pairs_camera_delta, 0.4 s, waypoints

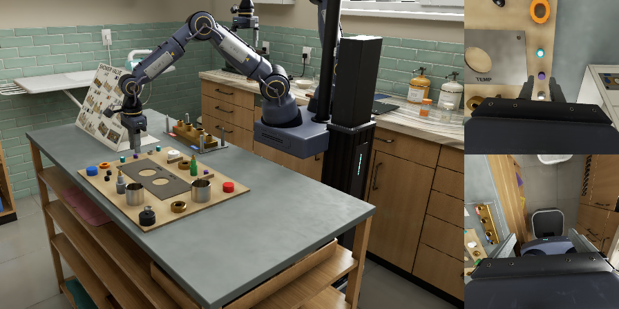R 57 -482 1730, -1 92 38, 76 -24 60, 110. L -344 -24 1394, -2 92 39, -60 -32 74, 31. Base. Camera 563, 1 -92 -38

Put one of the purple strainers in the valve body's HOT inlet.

R: rotation rx=-0.1 ry=+0.0 rz=+0.0 | L: position x=-1 y=+18 z=+6 rotation rx=+0.0 ry=+0.0 rz=+0.0 grip=-21 | base forward=+0 left=+0 turn_left=+0.0
